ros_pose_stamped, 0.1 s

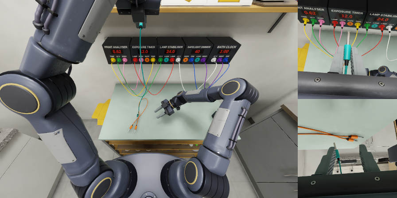R 443 -63 94, -22 76 -61, -96 -28 0, 43. L 475 27 643, 72 1 -69, 0 -100 -1, 12. Base. Head 0 50. Camera 50 -2 739, 64 0 -77, 0 -100 0
right_pose: {position: {x: 0.4431, y: -0.0626, z: 0.0942}, orientation: {x: -0.718, y: 0.540, z: 0.351, w: 0.263}}
right_gripper: {position: 0.0431}
left_pose: {position: {x: 0.4754, y: 0.0266, z: 0.6434}, orientation: {x: -0.920, y: 0.000, z: -0.392, w: 0.004}}
left_gripper: {position: 0.0121}
base: {forward: 0.0000, left: 0.0000, turn_left: 0.000}
head: {pan: 0.000, tilt: 0.871}

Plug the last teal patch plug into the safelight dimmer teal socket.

right_pose: {position: {x: 0.4513, y: -0.0491, z: 0.1015}, orientation: {x: -0.715, y: 0.544, z: 0.348, w: 0.267}}
left_pose: {position: {x: 0.4734, y: 0.0231, z: 0.6273}, orientation: {x: -0.923, y: 0.003, z: -0.386, w: -0.001}}
left_gripper: {position: 0.0001}
